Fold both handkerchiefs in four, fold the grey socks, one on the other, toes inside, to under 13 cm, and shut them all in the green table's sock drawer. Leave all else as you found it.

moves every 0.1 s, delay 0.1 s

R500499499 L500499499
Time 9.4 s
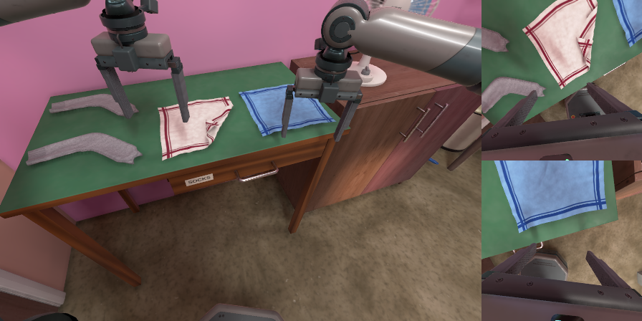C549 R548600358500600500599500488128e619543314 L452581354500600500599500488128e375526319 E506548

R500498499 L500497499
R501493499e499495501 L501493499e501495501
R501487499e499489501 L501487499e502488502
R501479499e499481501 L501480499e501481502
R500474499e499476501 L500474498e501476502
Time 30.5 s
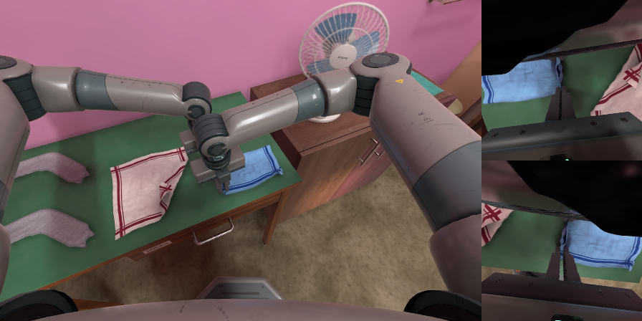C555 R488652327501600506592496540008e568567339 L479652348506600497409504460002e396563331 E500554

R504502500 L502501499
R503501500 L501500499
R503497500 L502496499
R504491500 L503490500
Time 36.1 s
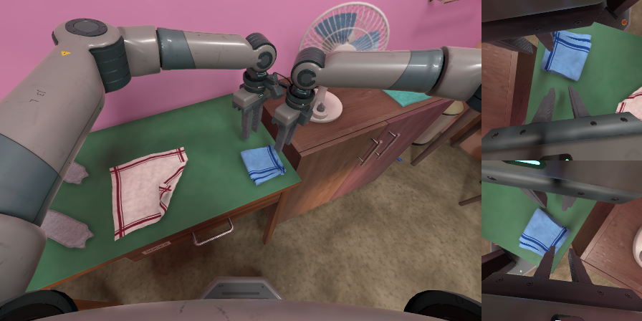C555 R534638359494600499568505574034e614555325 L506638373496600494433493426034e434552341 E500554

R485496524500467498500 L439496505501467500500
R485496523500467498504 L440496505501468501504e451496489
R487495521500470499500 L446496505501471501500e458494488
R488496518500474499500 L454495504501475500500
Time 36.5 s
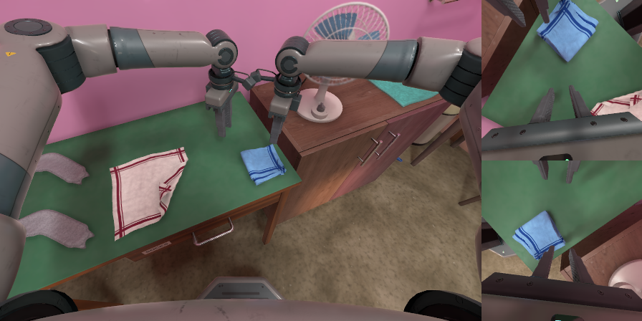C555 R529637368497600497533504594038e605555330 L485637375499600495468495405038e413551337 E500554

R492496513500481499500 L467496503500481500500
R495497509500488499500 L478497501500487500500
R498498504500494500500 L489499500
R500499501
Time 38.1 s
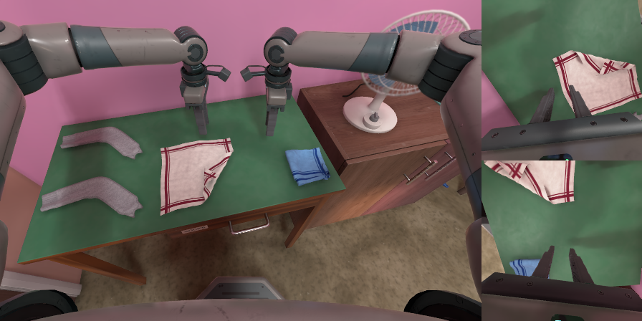C555 R525635374499600495505505600038e602554331 L470636377500600495495495400038e406550337 E500554

B486529563
B488524554
B491518541
B495511526
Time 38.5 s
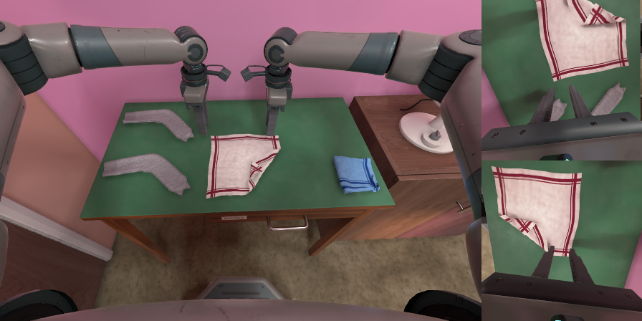C555 R526635374500600495505505600038e601554332 L471636377501600496495496400038e405550336 E500554

hold
hold
hold
hold
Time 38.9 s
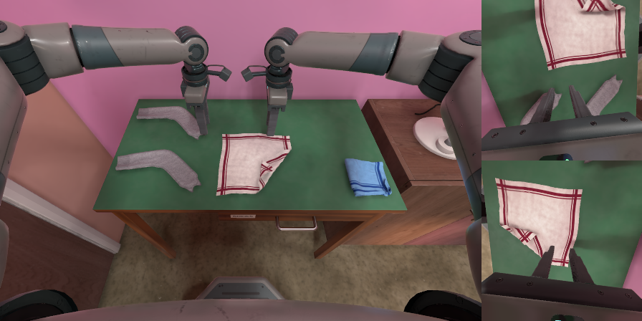C555 R526636375500600495505505600038e597554333 L471636377500600495495495400038e401550334 E500554

hold
hold
hold
hold
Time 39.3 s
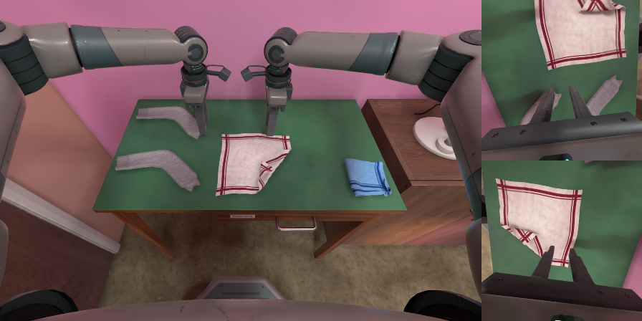C555 R526635374500600495505505600038e598554333 L471636377500600495495496400038e402550334 E500554

R505502500 L505502500
R509506502 L510506501
R519513505 L520513504
R527520508500499500500 L528519507
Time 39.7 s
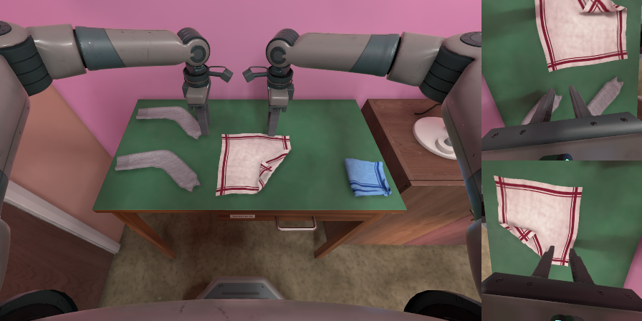C555 R527637375500600495505505600038e598555333 L473637377500600495495495400038e403550334 E500554

R534525510 L535524509500499500500
R534527510 L536527509
R526526507 L528525507
R516523504 L516523504
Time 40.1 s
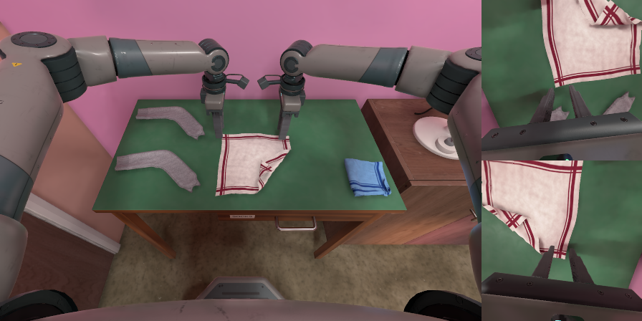C555 R538646378499600495504505600038e603560330 L484646381500600495496495400038e414556337 E500554

R506518501 L506518501501500500500e513510502
R501513499 L501514499
R499507497 L500507497
R500504495500500500493 L500504495501500500493
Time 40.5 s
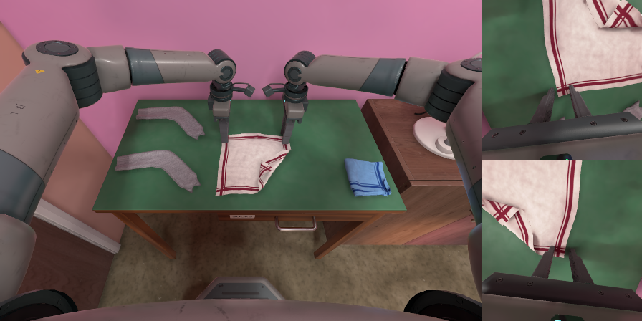C555 R541652380499600495504505600038e605564329 L487652382500600495496495400038e420561339 E500554

R500504494 L500504494
R500504492499500500485 L499503492499500500490
R499503490 L499503490
R499503489499500500490e500501500 L499503491499500500492
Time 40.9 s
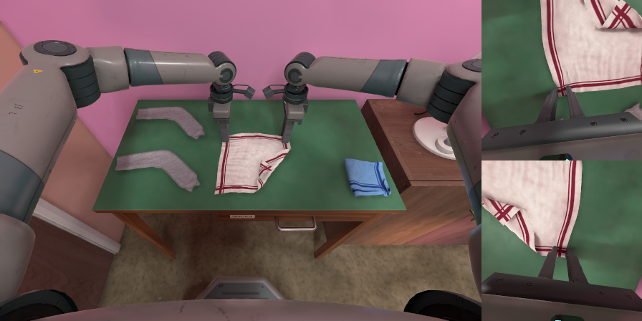C555 R541652379500600497504503600024e606564329 L487652381500600497496497400023e419560338 E500554

R499503489e500501500 L499503490
R500503492499500500495e500501500 L499503492499500500494
R500503492e500501500 L499503492
R500503493499500500495e501502499 L499503493499500500495
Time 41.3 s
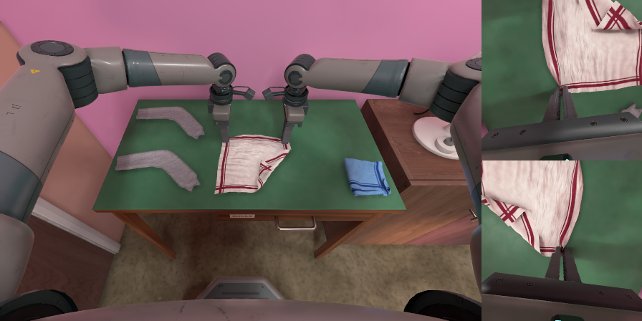C555 R541652377500600496504504600008e607563329 L487652379500600496496496400007e418560339 E500554

hold
R500502496 L498502496
R500501497 L498501497
R500499497 L498499497
R500494497 L498494497
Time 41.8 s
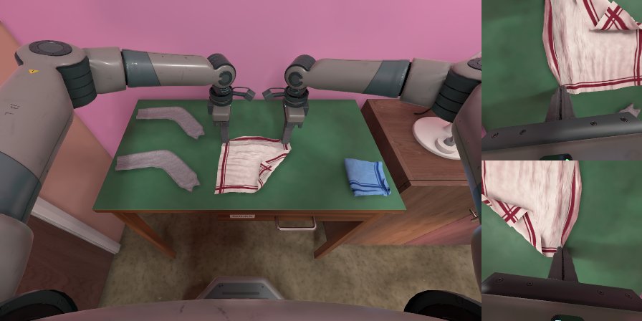C555 R541652375500600496504504600002e607563328 L487652377500600496496496400002e417560338 E500554

R500487494 L498487495
R500475488 L499475488
R499466479 L499467478
R499464469 L499464469
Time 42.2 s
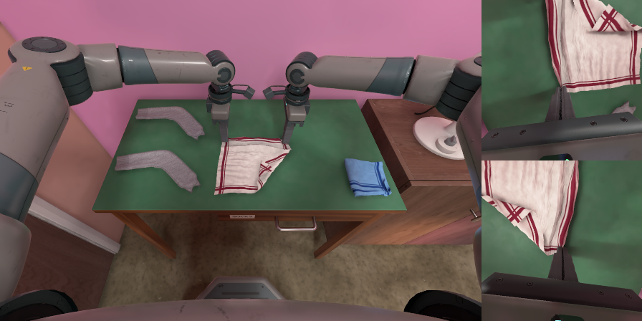C555 R541648373500600495504505600002e609561327 L487648375500600495496495400002e415558337 E500554

R499467465 L498467465e485479497
R499475469e508490496 L499475469e490483497
R499483478e506490497 L499483477
R499492487
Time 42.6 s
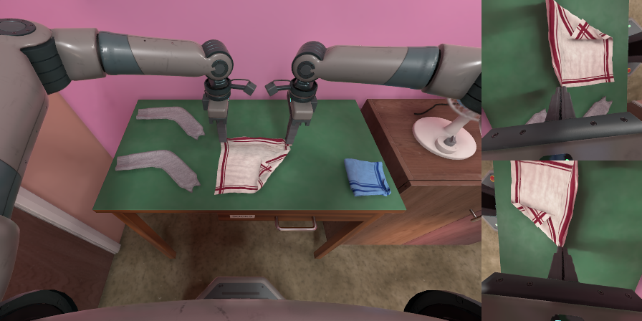C555 R541637363500600496504504600002e614555325 L486637365500600496496496400002e409550337 E500554

L499496495
hold
hold
hold
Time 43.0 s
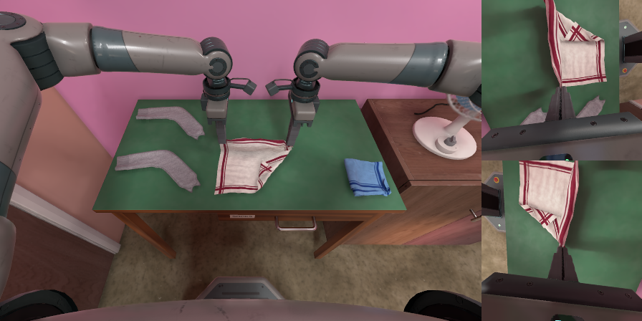C555 R541635360500600495504505600002e615553324 L486635362500600495496495400002e408548336 E500554

R499494495 L500495495
R499488490 L500489490
R499477481 L499478480
R499467472 L499467471
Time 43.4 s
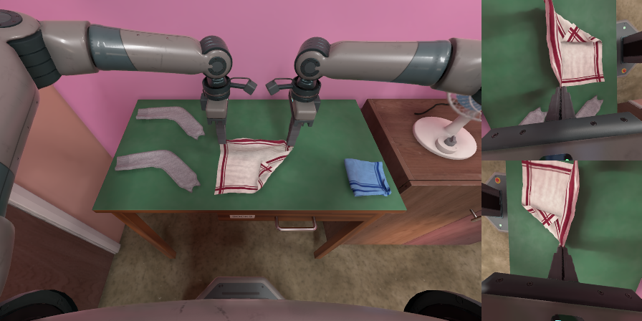C555 R540633358500600495504505600002e616553324 L486633360500600495496495400002e408548336 E500554

R498458463 L498458463
R498452458e510472492 L499452458
R499450455 L498450456e493468493
R499449455 L498449455e494466492
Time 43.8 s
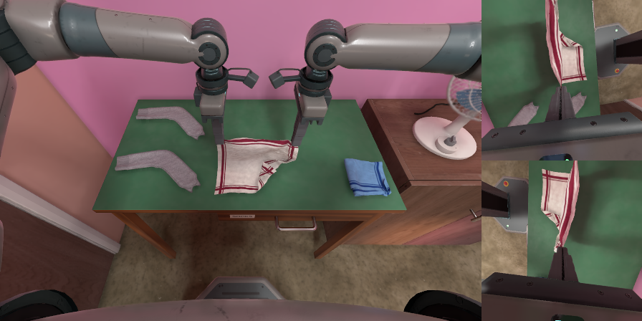C555 R540618345499600496504504600002e620545321 L486618347500600496496496400002e404540334 E500554

R499449455 L498449455e495465491
R498450456 L498449455
R498453459 L499453459
R498462467 L499462467
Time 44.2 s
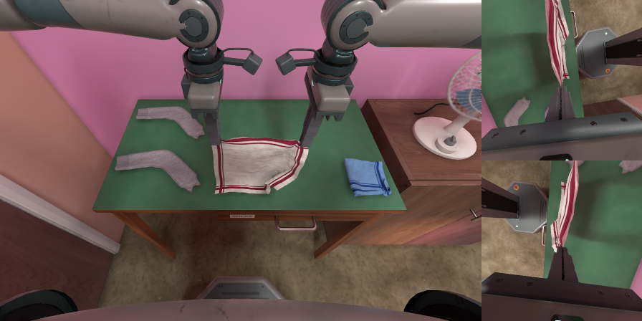C555 R539600330500600496504504600002e623534318 L485600332500600496496496400002e401527331 E500554

R499486489 L499487489
R500512512 L500512512
R500530530 L501531530
R501536539 L501536540
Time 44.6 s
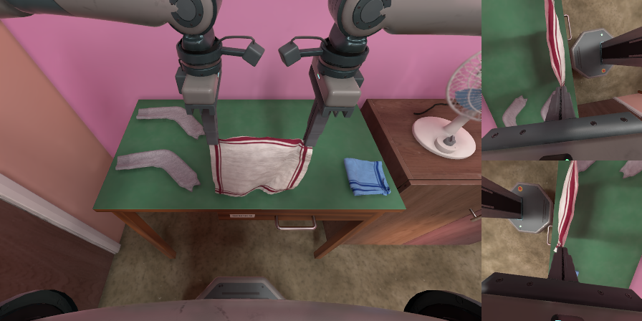C555 R539597328500600496504504600002e623530317 L485597330500600495496495400002e401523330 E500554

R501536543e493523509 L501535544e505524508
R501535546 L501534546
R501534549 L501534549
R501534551 L501534551
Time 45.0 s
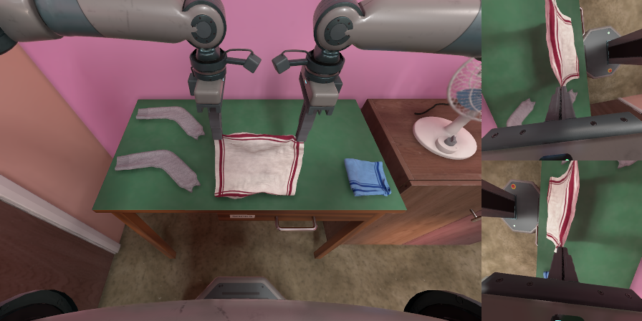C555 R540610343500600494504506600002e621538320 L486610345500600494496494400002e403532333 E500554

R501532553 L501533553
R501530554e481519513 L501530554
R501524554e479514513 L501525554
R501519554e477511513 L501519555
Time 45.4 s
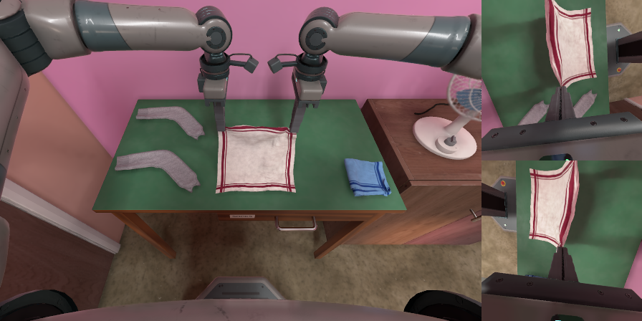C555 R541622362500600494504506600002e616546324 L486622364500600494496494400002e408541335 E500554

R501513553 L501514552
R501510550 L501509549e529510508
R501506539 L501506538
R500503526 L501503526
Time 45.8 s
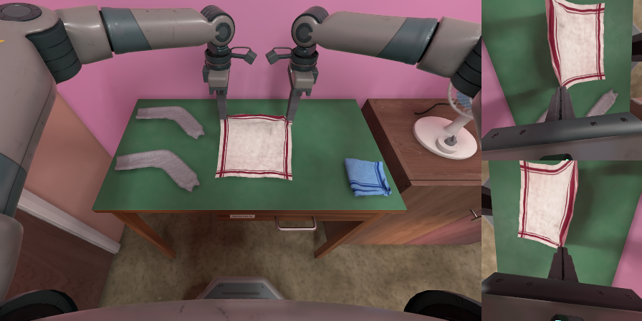C555 R541627380500600494504506600002e607549328 L487627382500600494496494400002e416546338 E500554

R500500513 L501501513
L500499505
hold
hold
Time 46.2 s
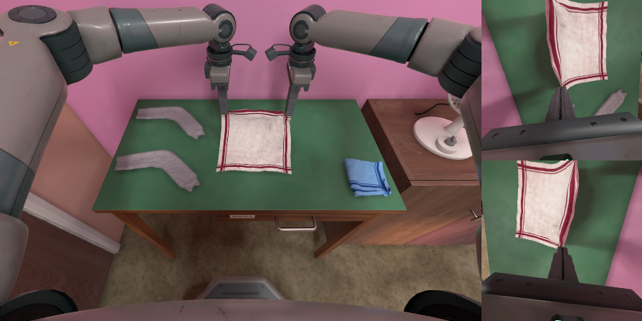C555 R542628385500600495504505600002e603551330 L487628388500600495496495400002e420547339 E500554

hold
hold
hold
R499498499
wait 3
R499500493502500500500 L500499493502500500500
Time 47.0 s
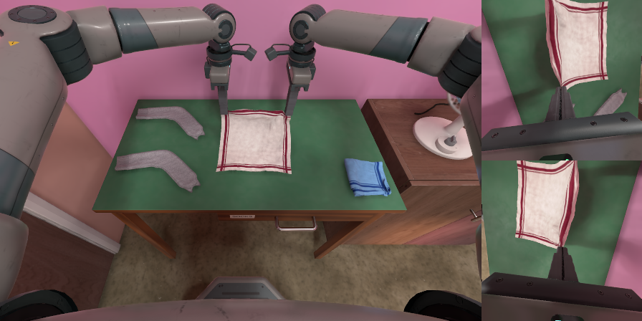C555 R541628386500600495504505600002e603551330 L487628388500600495496495400002e420547339 E500554

R499501486503500500500 L499500486504500500500
R498503472506500500500 L498502472507500500500
R497504460509500500500 L497505460509500500500
R497508450511501499500e529501485 L497509451510501499500e471496492
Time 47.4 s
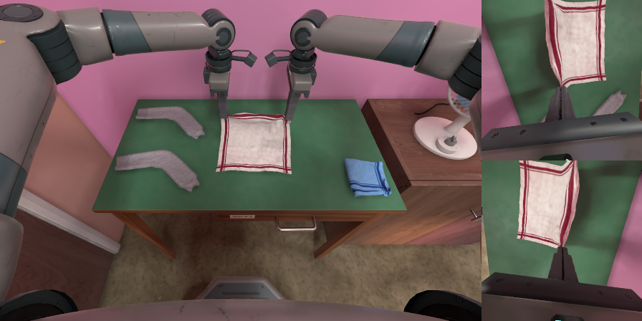C555 R541629380500600500504500600002e607551328 L487629382500600501496501400002e416547338 E500554

R497512447512501500500e526502486 L497513448511501499500
R497518449511500500500 L497518450510501499500
R497522454510500500500 L498522454509500499500
R497526462508500500500 L498525462507500500500
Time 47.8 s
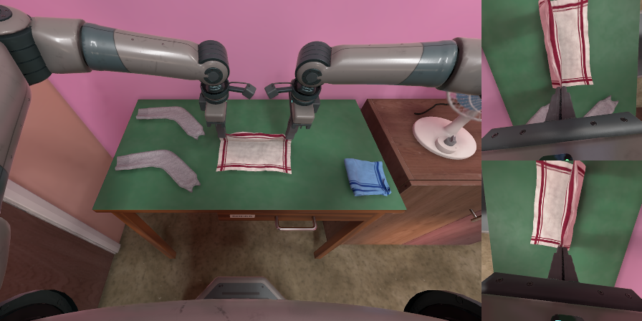C555 R540634362501599515504485599002e617551324 L486634365501599515495515401002e406545336 E500554

R498527469506500500500 L499527469506500500500
R499527477504500500500 L498527477505500500500
R499526482503500500500 L499526483504500500500
R499522488 L499522488
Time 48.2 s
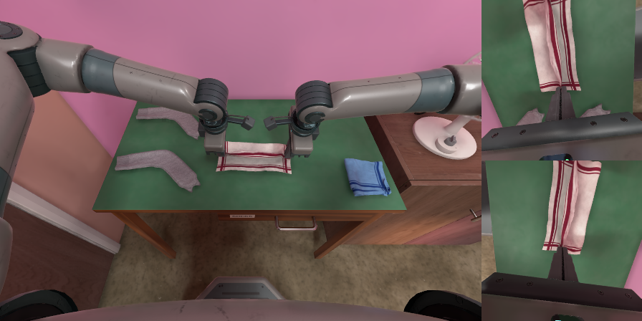C555 R539643352501597523505477597002e620558321 L485643354501597523496523403002e404551335 E500554

R499517491501500500500 L499517492502500500500
R499509492501500500500 L499509493
R499504492501500500511 L499504492501500500511
R499500491499500500500 L499500491499500500500
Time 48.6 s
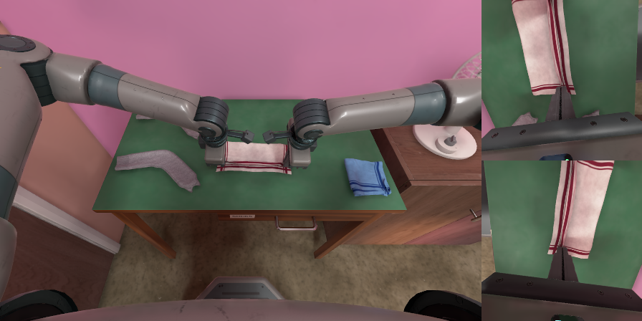C555 R539649349501597524505476597002e620563321 L485649351501597525496525403002e404556335 E500554

R500499491497500500511 L499499491496500500515
R500498490495500500500 L499498490494500500500
R499496489494500500500 L500497489494500500500e499496500
R499494488493500500500 L499494487493500500500e499494500
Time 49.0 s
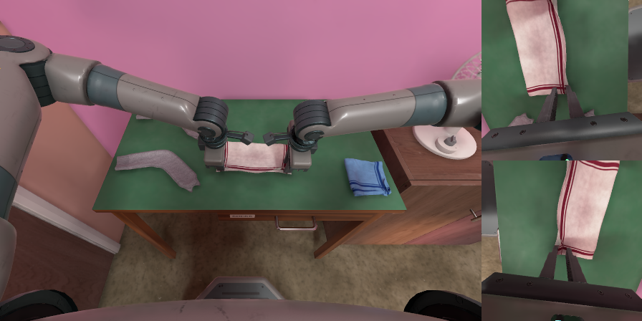C555 R539649346501598520505479598021e620563321 L485649348501598520495520402022e404557335 E500554

R498490487492501500500 L499490487493501500500e499491500
R497484488492502500500 L499483489492502501500
R494476491493506501504e494483505 L500476494493506501503
R484476495495517501500e484487511 L500476505494518501500
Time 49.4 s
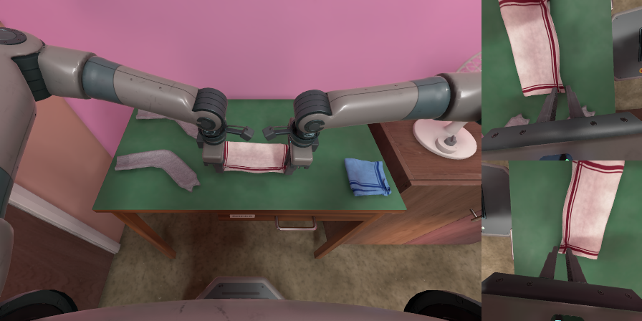C555 R538645342501599511506489599023e620561321 L485645345500599511494511401022e404553335 E500554

R472478499497530502504e475494516 L500479514494530501507
R464484503498538502500e464501520 L499484523495538501500
R461489505499542502504e462503520 L500489527496541501504
R461494506500543502500 L500493528497543501500
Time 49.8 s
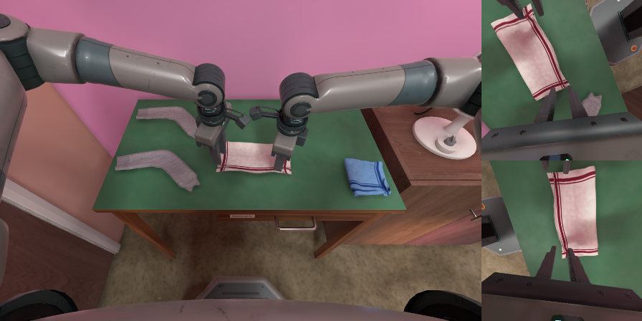C555 R529638342501600507541493591033e613558326 L485639350501600504459504409033e403547335 E500554

R461497506500543502503 L500496527498543500503
R461498506501542502500 L500498527498543499500
R461498506501542502504 L500499527498543499504
R461498506501543501500 L500499528499543498500
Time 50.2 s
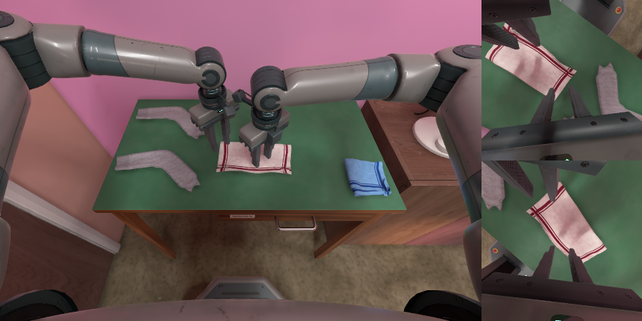C555 R515637345503600506581494558040e599560332 L485637360502600499419501441040e405547335 E500554

R461499507501543501500e458507511 L501499527499543498500e512506503
R457501507501540501500e455508510 L500501525499540497500e512506503
R453502508502535502500e451506509 L500503522499536498500
R453505507502523501500 L500505515500524498500
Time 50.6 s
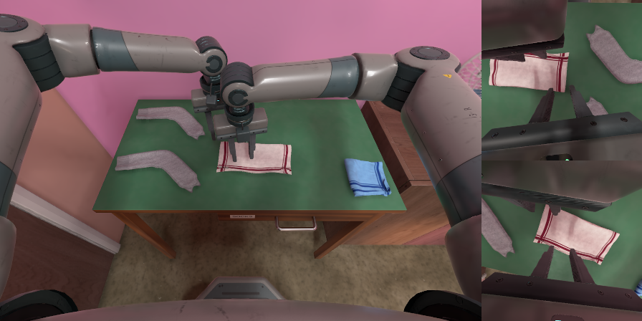C555 R500637348505600505599495511040e584562337 L485638370504600495401503489040e408549336 E500554

R456506507501512501503 L500506507500513499503
R466506505 L500505501
R477504503 L500503499
R489502501 L501501499
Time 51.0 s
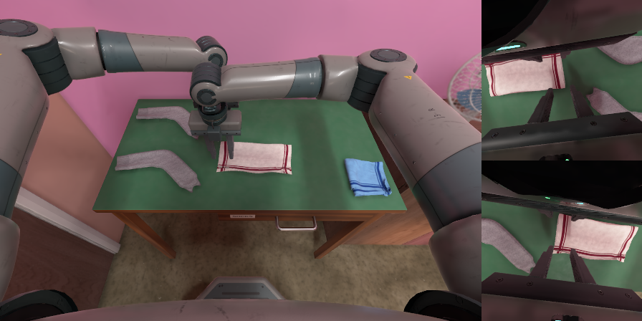C555 R486640350505600504600495495043e568565339 L485640373504600494400504505043e411551337 E500554

hold
hold
hold
hold
